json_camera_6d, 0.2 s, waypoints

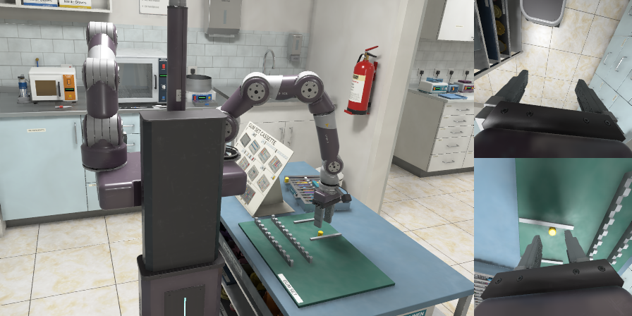R 306 225 1421, -7 93 36, -75 19 -63, 46. L -490 -15 1544, -7 93 36, -93 7 -36, 94. Base. Camera 776, 7 -93 -36
{"right": {"position": [0.306, 0.225, 1.421], "rotation": [0.655, 0.312, -0.688, -0.753, 0.189, -0.630], "gripper": 0.046}, "left": {"position": [-0.490, -0.015, 1.544], "rotation": [0.364, 0.359, -0.860, -0.929, 0.072, -0.363], "gripper": 0.094}, "base": [0.000, 0.000, 0.000]}

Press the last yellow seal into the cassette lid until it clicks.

{"right": {"position": [0.305, 0.229, 1.423], "rotation": [0.654, 0.312, -0.688, -0.753, 0.189, -0.630], "gripper": 0.026}, "left": {"position": [-0.489, -0.015, 1.544], "rotation": [0.364, 0.359, -0.860, -0.929, 0.072, -0.363], "gripper": 0.094}, "base": [0.000, 0.000, 0.000]}
